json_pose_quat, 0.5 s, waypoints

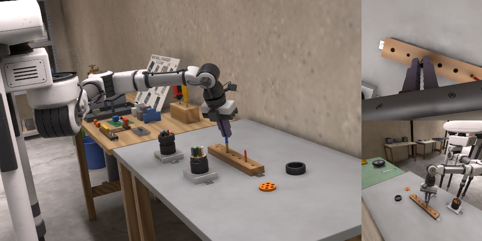R 777 178 953, 27 20 -94, 59 -81 0, 7. Base. Camera 212 -1230 1408, 27 93 -25, 95 -31 -11
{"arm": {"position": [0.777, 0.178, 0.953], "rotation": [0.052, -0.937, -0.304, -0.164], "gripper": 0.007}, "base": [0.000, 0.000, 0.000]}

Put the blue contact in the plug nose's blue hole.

{"arm": {"position": [0.718, 0.142, 1.016], "rotation": [0.052, -0.937, -0.304, -0.163], "gripper": 0.000}}
